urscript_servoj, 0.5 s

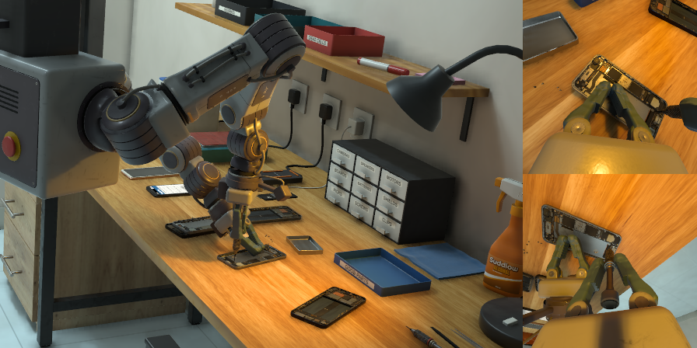R joints 129 23 32 118 40 -15 54, 349 -190 75, 0 0 -100, -87 -49 0, 12. L joints 84 -9 54 65 5 -2 99, 421 -180 15, 21 -74 -64, -96 -27 0, 0. Torso joints 403. Base. Camera -850 -1219 688, 74 61 -30, 66 -75 11
servoj([2.2552, 0.3996, 0.5611, 2.0589, 0.6994, -0.2686, 0.9389]) # right
rq_move(211) # right
servoj([1.4642, -0.1578, 0.9462, 1.1341, 0.0928, -0.0398, 1.7271]) # left
rq_move(255) # left
set_torso([0.403])
set_base([0.000, 0.000, 0.0000])

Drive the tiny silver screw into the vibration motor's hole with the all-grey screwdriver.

servoj([2.3245, 0.2843, 0.4157, 2.0614, 0.5132, -0.3067, -0.3345]) # right
rq_move(255) # right
servoj([1.4584, -0.1609, 0.9424, 1.1305, 0.0959, -0.0397, 1.7266]) # left
set_base([0.000, 0.000, -0.0004])
